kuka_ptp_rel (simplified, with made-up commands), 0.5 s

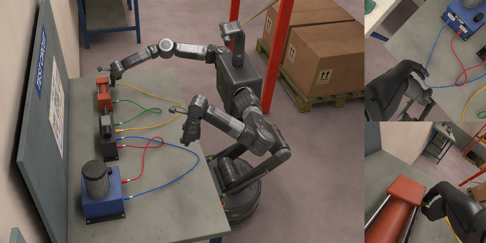R joints 101 21 -121 41 -102 83 -63, 673 -376 905, 16 -2 -99, -5 -100 1, 10, tips 10 34 123, 17 60 125, 5 58 125, -10 43 56, -22 42 51. L joints 140 77 -105 105 -70 105 -66, 382 357 1114, 4 -69 -72, -19 -72 67, 32, tips 15 -23 124, 24 -70 126, 6 -70 125, -10 -41 66, -21 -39 59. Torso joints 247. Base. Camera 651 1508 2264, -16 -72 -67, -98 21 1

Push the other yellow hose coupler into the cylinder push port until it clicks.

R: PTP_REL {A1 3.33, A2 6.22, A3 -1.07, A4 12.82, A5 -2.61, A6 -1.34, A7 8.04}
R: GRIP(0.0)
R: SET_index({index_x 0.4, index_y -1.6, index_z -0.6})
L: PTP_REL {A1 0.17, A2 0.21, A3 0.10, A4 0.26, A5 0.04, A6 0.15, A7 0.12}
L: GRIP(32.1)
SET_base({forward 0.4, left 0.1, turn_left 0.18})
